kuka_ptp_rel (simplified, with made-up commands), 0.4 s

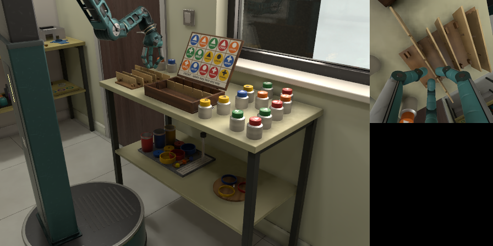R joints -31 27 77 -38 -101 -108, 476 169 59, -13 -2 -99, -62 78 7, 21, tips 0 -18 152, 16 9 152, -16 9 153. Torso joints 685. Base. Camera -319 -1275 498, 51 75 -42, 82 -57 -1

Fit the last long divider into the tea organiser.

PTP_REL {A1 0.34, A2 -0.19, A3 -1.18, A4 0.17, A5 1.29, A6 0.57}
GRIP(20.6)
